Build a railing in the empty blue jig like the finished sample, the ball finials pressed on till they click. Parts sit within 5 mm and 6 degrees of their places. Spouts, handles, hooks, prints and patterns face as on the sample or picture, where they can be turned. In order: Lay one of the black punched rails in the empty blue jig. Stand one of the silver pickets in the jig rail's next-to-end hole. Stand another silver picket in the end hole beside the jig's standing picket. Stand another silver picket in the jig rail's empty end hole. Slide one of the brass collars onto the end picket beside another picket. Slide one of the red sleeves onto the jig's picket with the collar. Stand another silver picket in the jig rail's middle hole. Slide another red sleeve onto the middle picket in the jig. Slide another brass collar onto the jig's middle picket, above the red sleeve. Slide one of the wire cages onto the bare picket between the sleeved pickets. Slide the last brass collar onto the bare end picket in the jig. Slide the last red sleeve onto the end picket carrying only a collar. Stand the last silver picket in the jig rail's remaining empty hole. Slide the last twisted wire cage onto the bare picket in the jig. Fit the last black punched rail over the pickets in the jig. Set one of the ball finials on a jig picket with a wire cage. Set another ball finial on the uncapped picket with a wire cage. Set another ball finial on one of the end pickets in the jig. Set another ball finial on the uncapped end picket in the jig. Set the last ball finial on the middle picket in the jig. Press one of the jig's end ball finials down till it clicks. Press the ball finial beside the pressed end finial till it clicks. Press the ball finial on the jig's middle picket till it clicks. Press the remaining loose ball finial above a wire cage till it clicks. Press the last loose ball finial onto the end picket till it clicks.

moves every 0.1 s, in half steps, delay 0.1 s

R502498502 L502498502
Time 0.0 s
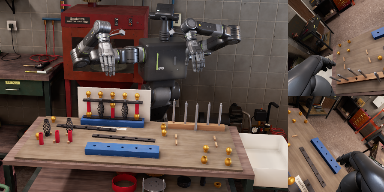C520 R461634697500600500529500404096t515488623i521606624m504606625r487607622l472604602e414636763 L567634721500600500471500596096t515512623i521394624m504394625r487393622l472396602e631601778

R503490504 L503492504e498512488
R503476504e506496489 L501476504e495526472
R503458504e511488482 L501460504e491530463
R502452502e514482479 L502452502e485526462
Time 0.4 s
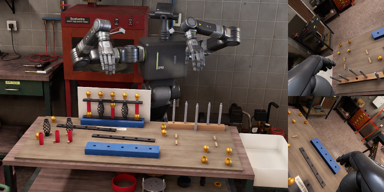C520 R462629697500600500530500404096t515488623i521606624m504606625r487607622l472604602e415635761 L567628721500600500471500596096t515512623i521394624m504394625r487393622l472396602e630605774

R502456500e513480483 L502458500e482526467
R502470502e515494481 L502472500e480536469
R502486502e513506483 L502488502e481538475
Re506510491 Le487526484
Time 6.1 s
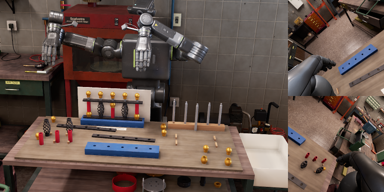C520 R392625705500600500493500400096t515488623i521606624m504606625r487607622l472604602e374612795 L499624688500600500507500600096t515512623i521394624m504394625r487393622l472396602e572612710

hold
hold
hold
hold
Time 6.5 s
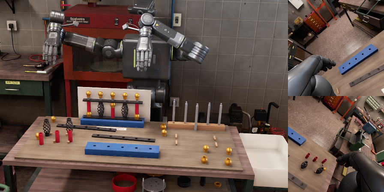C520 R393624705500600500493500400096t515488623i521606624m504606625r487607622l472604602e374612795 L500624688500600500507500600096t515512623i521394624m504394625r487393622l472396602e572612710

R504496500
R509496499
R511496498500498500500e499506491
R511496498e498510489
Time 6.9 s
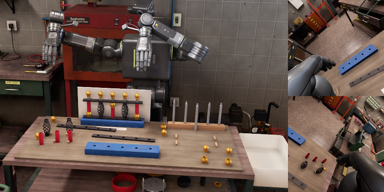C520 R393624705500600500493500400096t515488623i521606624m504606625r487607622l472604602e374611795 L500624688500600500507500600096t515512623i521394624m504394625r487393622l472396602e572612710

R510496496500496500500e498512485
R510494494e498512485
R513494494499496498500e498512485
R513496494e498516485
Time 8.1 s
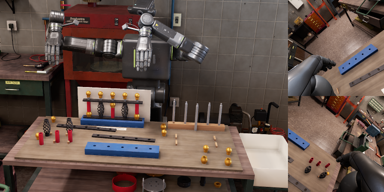C520 R397624702507600499497500400096t515488623i521606624m504606625r487607622l472604602e373621786 L500624688500600500507500600096t515512623i521394624m504394625r487393622l472396602e572612710

R494500506501502494500e499518494
R493500507500504496500e497518499
R494500509500504496500e497520499
R494500509500502496500e497520502
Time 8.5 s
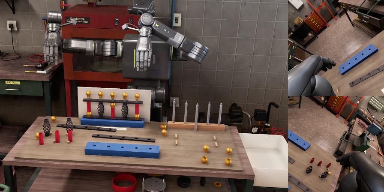C520 R395624703510599499495500400096t515488623i521606624m504606625r487607622l472604602e373625786 L500624688500600500507500600096t515512623i521394624m504394625r487393622l472396602e572612710

R492500510500502496500e497516499
R491500508e498514501
R493498507501502497500e498510501
R496498505501502497500e498508501
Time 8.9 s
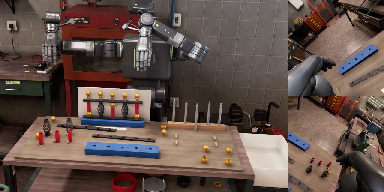C520 R394625704513599499494500400096t515488623i521606624m504606625r487607622l472604602e373627786 L500624688500600500507500600096t515512623i521394624m504394625r487393622l472396602e572612710

R499498506
hold
hold
hold
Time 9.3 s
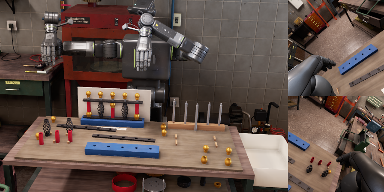C520 R393625705514599499493500400096t515488623i521606624m504606625r487607622l472604602e373628786 L500624688500600500507500600096t515512623i521394624m504394625r487393622l472396602e572612710

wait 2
R504496502
R506494501
hold
R504496502
hold
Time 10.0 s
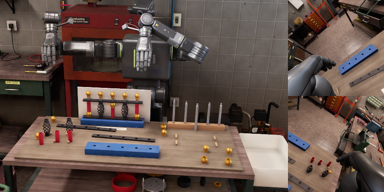C520 R393624705514599499493500400096t515488623i521606624m504606625r487607622l472604602e373628786 L500624688500600500507500600096t515512623i521394624m504394625r487393622l472396602e572612710

hold
R513498487
R525500468499502498500
R541508444
R552514428500500496500
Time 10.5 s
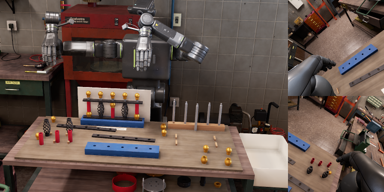C520 R396624701515599499492500400096t515488623i521606624m504606625r487607622l472604602e374628781 L500624688500600500507500600096t515512623i521394624m504394625r487393622l472396602e572612710

R561522417500500496500
R564528410499500494500
R565536408499500494500
R563538409499500494500
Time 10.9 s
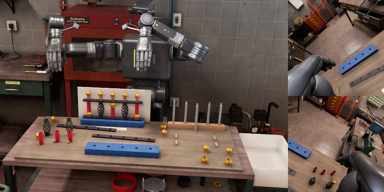C520 R407629685518598499493500400096t515488623i521606624m504606625r487607622l472604602e378629766 L500624688500600500507500600096t515512623i521394624m504394625r487393622l472396602e572612710

R564542410499500494500
R565546412499502494500
R564550413497502492500
R561552417499500494500
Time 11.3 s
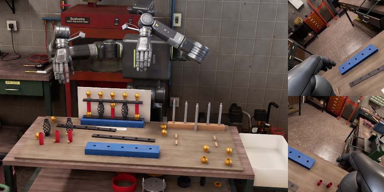C520 R419638667522597499492500400096t515488623i521606624m504606625r487607622l472604602e385632753 L500624688500600500507500600096t515512623i521394624m504394625r487393622l472396602e572612710

R553556427499500494500
R543556440
R528550461
R518540479
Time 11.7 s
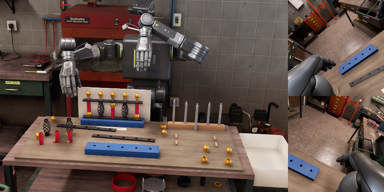C520 R428649654526597499492501400096t515488623i521606624m504606625r487607622l472604602e392637745 L500624688500600500507500600096t515512623i521394624m504394625r487393622l472396602e572612710

R508522495
hold
hold
hold
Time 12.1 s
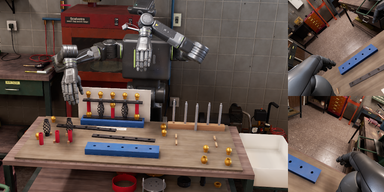C520 R429654652526597498492500400096t515488623i521606624m504606625r487607622l472604602e392638744 L500624688500600500507500600096t515512623i521394624m504394625r487393622l472396602e572612710

Re497488502
Re493480507
Re489468512
Re489460512
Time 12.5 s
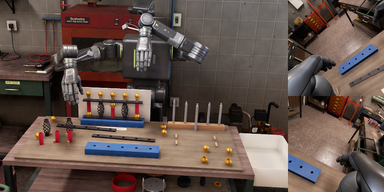C520 R429654652525597498492500400096t515488623i521606624m504606625r487607622l472604602e391635745 L500624688500600500507500600096t515512623i521394624m504394625r487393622l472396602e572612710

R504496502e490456511
Re491458512 L504498502
Re492454510
Re497456511
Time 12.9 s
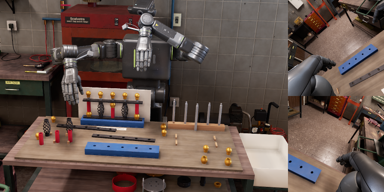C520 R429653652526597498492500400096t515488623i521606624m504606625r487607622l472604602e389627748 L500624688500600500507500600096t515512623i521394624m504394625r487393622l472396602e572611710

Re498458508
Re499458510
Re501462506
hold
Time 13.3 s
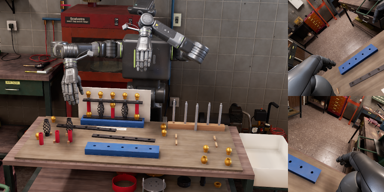C520 R429653652526597498492500400096t515488623i521606624m504606625r487607622l472604602e389619749 L500624688500600500507500600096t515512623i521394624m504394625r487393622l472396602e572612710

hold
hold
hold
Le507490503
Le517460513
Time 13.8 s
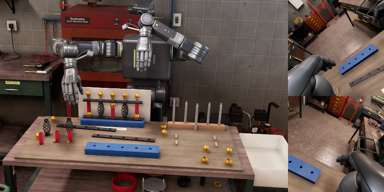C520 R429654652526597498492500400096t515488623i521606624m504606625r487607622l472604602e389618750 L500624688500600500507500600096t515512623i521394624m504394625r487393622l472396602e572611710

Le528436523
Le531424530
Le527424535
Le522426538
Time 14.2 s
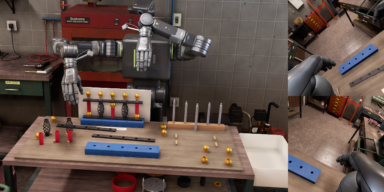C520 R429653652526597498492500400096t515488623i521606624m504606625r487607622l472604602e389618750 L500624688500600500508500600096t515512623i521394624m504394625r487393622l472396602e578598715

Le515426543
Le510426546
Le505430546
Le502452534
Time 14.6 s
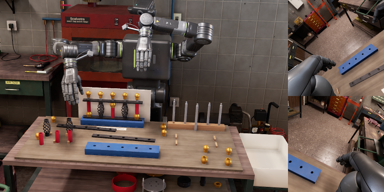C520 R429653652526597498492500400096t515488623i521606624m504606625r487607622l472604602e389618750 L500624688500600500507500600096t515512623i521394624m504394625r487393622l472396602e580585724

hold
hold
hold
hold
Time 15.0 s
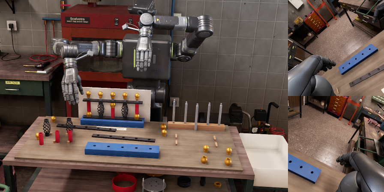C520 R429653652526597498492500400096t515488623i521606624m504606625r487607622l472604602e389618749 L500624688500600500507500600096t515512623i521394624m504394625r487393622l472396602e581582726

Li499500500m500507500r500502500
Li497500500m500533494r500520501l501508504
Li495500500m501555473r501552487l503537506
Li495500500m502550457r502562457l507561486
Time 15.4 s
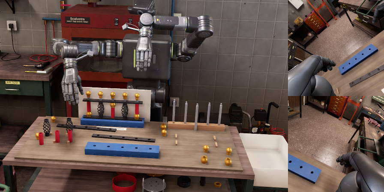C520 R429653652526597498492500400096t515488623i521606624m504606625r487607622l472604602e389618750 L500624688500600500507500600092t515512623i519394624m504417623r488407623l472401605e581582726

Lm502527461r502541447l506553460
Ll505526456
Lm500502493r501501487l501504474
Lm500501494r500500498
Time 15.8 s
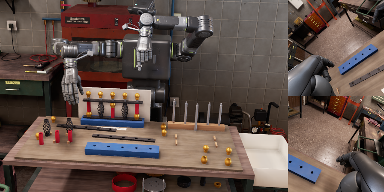C520 R429653652526597498492500400096t515488623i521606624m504606625r487607622l472604602e389618750 L500624688500600500507500600072t515512623i515395624m506456579r490460570l479462567e581582726

Lr500500498
Lm500500497r500500498l500500498
Lr500500498
Lr500500498l500500498
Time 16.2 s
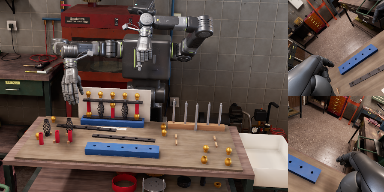C520 R429653652526597498492500400096t515488623i521606624m504606625r487607622l472604602e389618750 L500624688500600500507500600072t515512623i515395624m506456574r490460567l479461562e581582726

Ri499500500m500493500r500499500 Ll500500498
Ri497500500m500467494r500480501l501492504
Ri495500500m501445473r501448487l503463506
Ri495500500m502449457r502438457l507439486
Rm502473461r502459447l506447460
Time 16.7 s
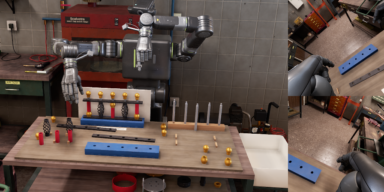C520 R429653652526597498492500400079t515488623i517605624m504560609r488567616l474579609e389618750 L500624688500600500507500600072t515512623i515395624m506456574r490460566l478461560e581582726

Rm501492478r502486461l505474456
Rm500497492r501499487l501496474
Rm500499495r500500498
Rr500500498
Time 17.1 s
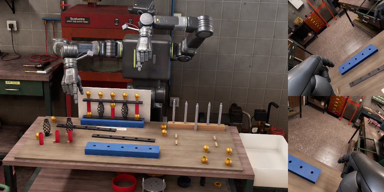C520 R429653652526597498492500400072t515488623i515605624m506543578r490540569l479539564e389618750 L500624688500600500507500600072t515512623i515395624m506456574r490460566l478461560e581582726

Rl500500498
hold
Rr500500498l500500498 Li500502501
Rr500500499l500500498 L497504495t500494502i500512502
L489516483499500503500t500489501i500517499
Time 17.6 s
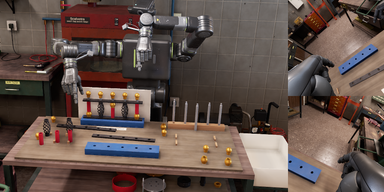C520 R429653652526597498492500400072t515488623i515605624m506543575r490540566l479539561e389618750 L500624688500600500507500600071t515512623i515396624m506456574r490460566l478461560e580582726

L483538468500502507500t500489501i500514497
Rl500500499 L478562462500502512500t500490500i500510490
L478586457500502514500t500491495i501510484e496548467
L477602460501502516500t500489489i501510487e498556466
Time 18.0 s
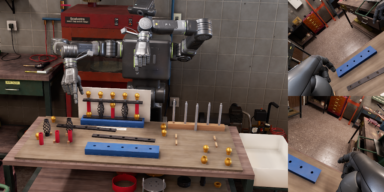C520 R429653652526597498492500400072t515488623i515605624m506543575r490540566l479539560e389618749 L496633682495600500508500600047t515499624i515416618m506456574r490460566l478461560e579589721

L478608462500504519500t500488483i501509492e503562467
L481612465499504522500t500490486i500503498
L483614466499504522500t500492494
L485614469500504523500t500494500i501508498m500500499r500500499l500500498
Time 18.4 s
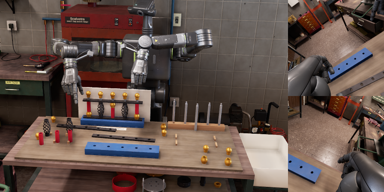C520 R429654652526597498492500400072t515488623i515605624m506543575r490540566l478539560e389618750 L491654674483599501511501599027t516484608i516426607m506456574r490460566l478461560e580602715

L486614471499504522500t500500499i500502500m501500500r500500501l500500499e507584474
L488618472499504522500t500500499i500501500m501500500r500500501e506580480
L488618477499502522500t501491496i501508497m500500498r500500498l501499499
L491620482500502519500t501498499i500499500m499500500r500500499l501500500
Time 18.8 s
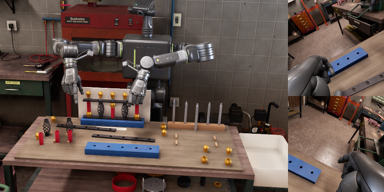C520 R429653652526597498492500400072t515488623i515605624m506543575r490540566l478539560e389618750 L487676668470595502513502599023t516481607i517429607m507456574r490460566l478461559e581617710

L494614487501502516500t501496499i500502500
L498604489498502513500t500503501i499494502r500500501e500580496
L500584493499502510500m500500501
L502562499
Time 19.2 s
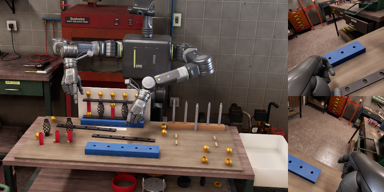C520 R429653652526597498492500400072t515488623i515605624m506543575r490540566l478539560e389618750 L485697665461592503514503599019t517477606i517430607m506457574r490460566l479461559e581633709

L501538502
hold
hold
L503496501
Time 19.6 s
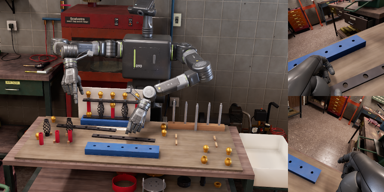C520 R429653652526597498492500400072t515488623i515605624m506543575r490540566l478539560e389618750 L485704665460591503515503599021t516478606i517428607m506457574r490460566l479461559e581637709

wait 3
L504496502
L504494502
hold
hold
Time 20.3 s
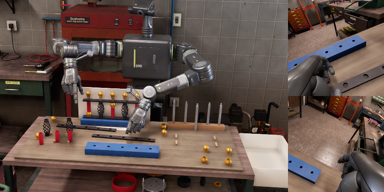C520 R429653652526597498492500400072t515488623i515605624m506543575r490540566l478539560e389618750 L485704665460591503515504599021t516478606i517428607m506457574r490460566l479461559e581636709

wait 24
L502514503
L502530503
L502544503500498500500e491528501
L503546501e492532503
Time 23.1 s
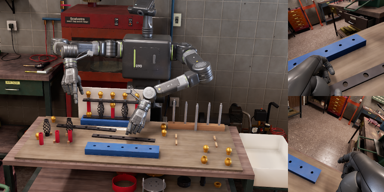C520 R429653652526597498492500400072t515488623i515605624m506543575r490540566l478539560e389618750 L485709665460591503514503599021t516478606i517428607m506457574r490460566l479461559e581640709

L501542502e492528503
L502534503e495526503
L502516503e496512500
L502506503e498506501
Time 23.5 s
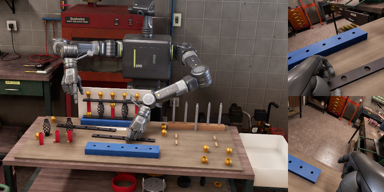C520 R429653652526597498492500400072t515488623i515605624m506543575r490540566l478539560e389618750 L485715665459591503514503599021t517478606i517428607m506457574r490460566l479461559e580644710

Le497502499
hold
hold
hold
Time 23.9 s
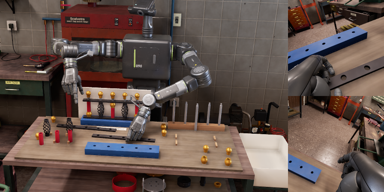C520 R429653652526597498492500400072t515488623i515605624m506543575r490540566l478539560e389618750 L485715665459591503514503599021t517478605i517428607m506457574r490460566l479461559e579644710

L501498502t500497501i500504500
L501492502t500496501
Li500505500
Lt500497500i500505500
R502496503 L504496502t500498500i500505500
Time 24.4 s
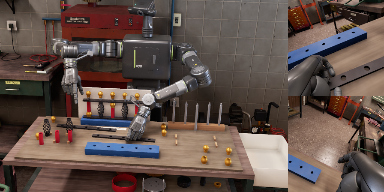C520 R429654652526597498492500400072t515488623i515605624m506543575r490540566l478539560e389618750 L485714665460591503514503599015t517475606i517432608m506457574r490460566l479461559e579643710

Lt500498500i500505500
Lt500497500i500502500
Li500500499
Lt501497498i501506497m500500499
Lt502487494i503516492m500500497r500499498l500499498
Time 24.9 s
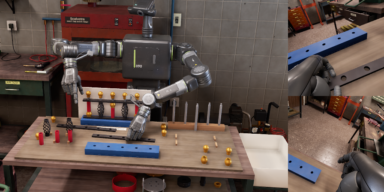C520 R429653652526597498492500400072t515488623i515605624m506543575r490540566l478539560e389618750 L485714665460591503514503599011t517472606i518435608m506457574r490460566l479461559e580643710

Lt503477488i505523486r500500497l500500497
Lt503476487i505524485m500500497r500500497l501500497
Lt502480490i504520488m500500497r500500497l501499498
Lt502481490m500500497r500500497l501499498
Lt500485493i502516492m500500497r500500497l500500498
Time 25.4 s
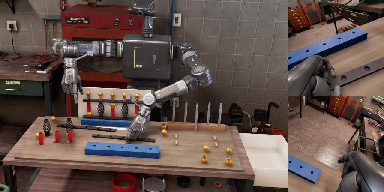C520 R429653652526597498492500400072t515488623i515605624m506543575r490540566l478539560e389618750 L485714665460591503514503599011t518472607i519436608m506457570r490460562l479460556e580643710

Lt500486493i502515492m500500497r500500497l500500498
Li502515492m500500497l500500498
Lm500500497r500499497l500499498
Lt501483491i503518490m501500497l500499498
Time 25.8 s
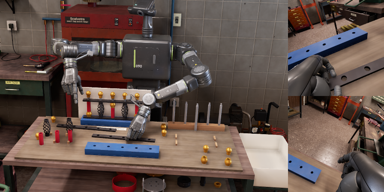C520 R429653652526597498492500400072t515488623i515605624m506543575r490540566l478539560e389618750 L485714665460591503514503599011t517472607i518435608m506456566r490460559l479460553e580643710

Lt502480490i504520488m500499498
Lt503478488i505522486r499499499l500499499
Lt503474485i505525483m500499499
Lr500499499
Lr500498499
hold
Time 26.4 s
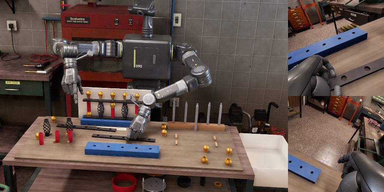C520 R429653652526597498492500400072t515488623i515605624m506543575r490540566l478539560e389618750 L485714665460591503514503599011t518472607i518435608m507455563r490457556l478458551e580643710

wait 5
Ri500498501 L501496502
Rt500506502i500488502 L501486502
Rt500511501i500483499 L501472502
Rt500511501i500486497 L501454502t502477486i505523485
Rt500510500i500490490 L502446499t502474483i505525482
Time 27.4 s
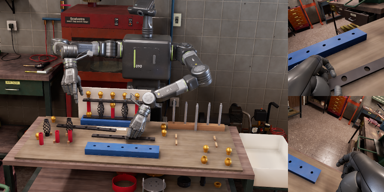C520 R429654652526597498492500400053t515498625i515588623m506543575r490540566l478539560e389618750 L485711666460592503514503599011t517472608i518436608m507455563r490457556l478458551e580641709

Rt500509495i501490484 L504446495t503474483e503466498
Rt500511489i501490487 L503454489i506525483e502468499
Rt500512483i500497492 L503460475499500503500e496472498
R504500500t500510486i500497498 L502466461500500504500e488478496
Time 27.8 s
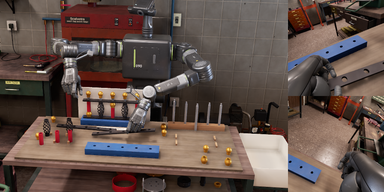C520 R429653652526597498492500400033t516512614i516577608m506543575r490540566l478539560e389618750 L485702663460591502514503599011t518472608i517436609m507455563r490457556l478458551e581635709

R511504491499500498500t499503497i500497499m500500499 L505470443501498506500e489484497
R522510479t500510500i502488496m500500497r500501498l501501498 L503472430501496509500e481494496
R534528467500500496500t501503498i500499500m500501500r500501500l501500500 L505480417500494512500e476504496
R542546457499500494500t501506497i501496499m500500499r500500499l500500499 L505488414500494512500e465508493
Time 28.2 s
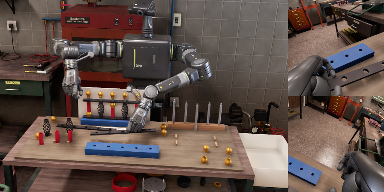C520 R432656648527596498492500400020t516521609i517569605m506543573r490541565l479539559e391619746 L485698651455589503512503599011t518471608i517436609m507455563r490457556l478458551e578634709

R543564452496500490500t501512494i501490497m500500497r500500498l500500498 L505492414500494512500e462512495
R545576451494500490500t500497499i499503501m500500501r500500501l500500501 L505494421499496510500e456514494
R542586455494502490500t500495500 L504496434500496507500e457524496
R539588461494502490500m500500502 L504496446e458524498
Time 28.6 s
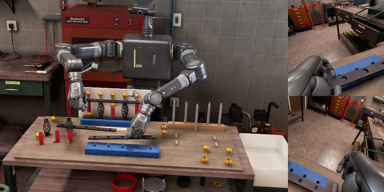C520 R441670638533594495492498400020t516522606i517571607m506543574r490540566l479539559e397625739 L485698635450587502509503600011t518471608i517436609m507455563r490457556l478458551e571636708

R530584469496502490500m500500501 L504496457e462524500
R521574480 L504494469e469520500
R514558489 L504494483e478512499
R508542497
